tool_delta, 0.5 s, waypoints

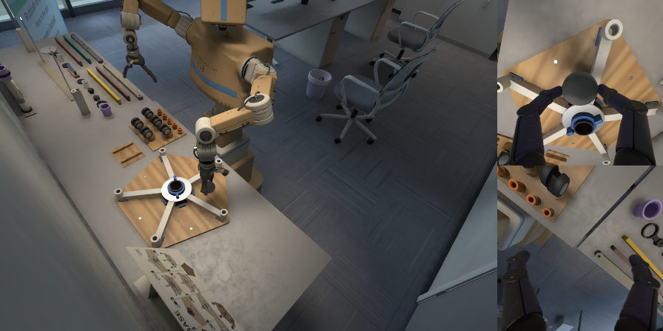R -518 879 1311, 0 100 1, -99 -1 11, 126, tips 0 -85 140, 0 85 140. L -86 943 663, 0 100 0, -23 0 -97, 52, tips 0 35 146, 0 -34 147. Base. Camera 1067, 7 76 64, 100 -9 0

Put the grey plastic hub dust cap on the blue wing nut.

R500501500500500500500t500499500i500500500 L350503512500500496484t500492499i500511498 B500500500
